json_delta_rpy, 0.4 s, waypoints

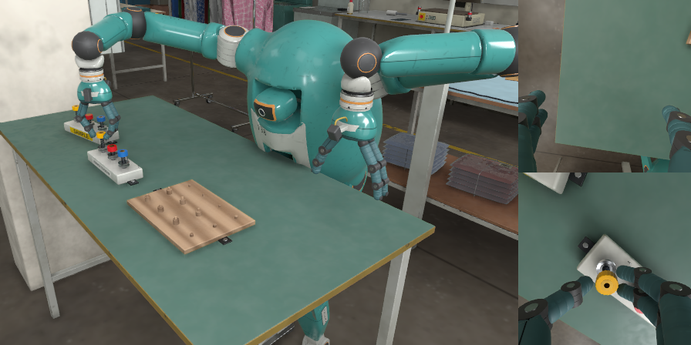R 489 -340 85, 0 1 -100, -59 81 1, 26, tips 0 -22 145, 12 21 146, -12 21 146. L 352 361 139, 0 0 -100, 0 -100 0, 126, tips 0 75 145, 12 -74 147, -12 -74 147. Camera 1068 763 531, -67 -60 -43, -67 74 2

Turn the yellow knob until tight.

{"right": {"position": {"x": -0.2, "y": 2.3, "z": 1.0}, "rotation": {"roll": -0.1, "pitch": -0.2, "yaw": 51.6}, "grip": 0.20, "thumb": {"thumb_x": 0.0, "thumb_y": 1.4, "thumb_z": 0.0}, "index": {"index_x": 0.0, "index_y": -0.7, "index_z": -0.1}, "middle": {"middle_x": 0.0, "middle_y": -0.7, "middle_z": -0.1}}, "left": {"position": {"x": -0.1, "y": 0.1, "z": 0.6}}}
